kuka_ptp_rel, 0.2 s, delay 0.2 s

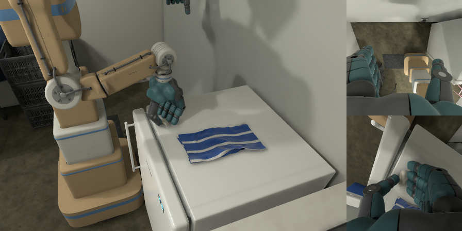R joints -3 21 108 20 -106 -22, 345 -376 29, -3 -1 -100, 89 46 -3, 20, tips 0 -27 180, 43 19 184, 14 19 184, -14 19 184, -43 19 184. L joints 53 18 61 21 -113 98, 647 244 257, 1 0 -100, 1 -100 0, 156, tips 0 97 180, 43 -93 183, 14 -93 183, -14 -93 183, -43 -93 183. Torso joints 685. Camera 141 -1075 667, 25 71 -65, 94 -33 0

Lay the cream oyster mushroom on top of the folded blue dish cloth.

R: PTP_REL {A1 1.26, A2 -1.88, A3 -0.97, A4 -2.52, A5 -0.62, A6 -5.40}
R: GRIP(4.9)
